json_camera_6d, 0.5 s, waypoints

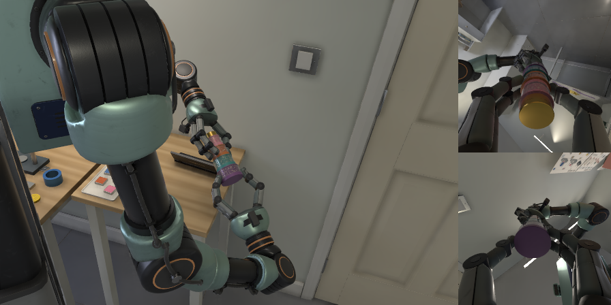R 3 63 884, -39 -84 38, -91 31 -26, 47, tips 0 -36 145, 12 27 146, -12 28 146. L -25 -2 911, 40 84 -36, 66 0 75, 36, tips 0 30 145, 12 -24 146, -12 -23 146. Base. Camera 804, 7 -81 -58
{"right": {"position": [0.003, 0.063, 0.884], "rotation": [-0.100, 0.447, 0.889, -0.913, 0.313, -0.260], "gripper": 0.047, "thumb": [0.000, -0.036, 0.145], "index": [0.012, 0.027, 0.146], "middle": [-0.012, 0.028, 0.146]}, "left": {"position": [-0.025, -0.002, 0.911], "rotation": [-0.633, 0.539, 0.555, 0.661, 0.004, 0.750], "gripper": 0.036, "thumb": [0.000, 0.030, 0.145], "index": [0.012, -0.024, 0.146], "middle": [-0.012, -0.023, 0.146]}, "base": [0.000, 0.000, 0.000]}

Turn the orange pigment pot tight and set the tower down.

{"right": {"position": [0.004, 0.064, 0.884], "rotation": [-0.099, 0.446, 0.889, -0.915, 0.310, -0.258], "gripper": 0.052, "thumb": [0.000, -0.040, 0.146], "index": [0.012, 0.031, 0.146], "middle": [-0.012, 0.031, 0.146]}, "left": {"position": [-0.026, -0.002, 0.911], "rotation": [-0.633, 0.539, 0.555, 0.661, 0.005, 0.750], "gripper": 0.020, "thumb": [0.000, -0.004, 0.131], "index": [0.012, -0.001, 0.137], "middle": [-0.012, 0.000, 0.137]}, "base": [0.000, 0.000, 0.000]}
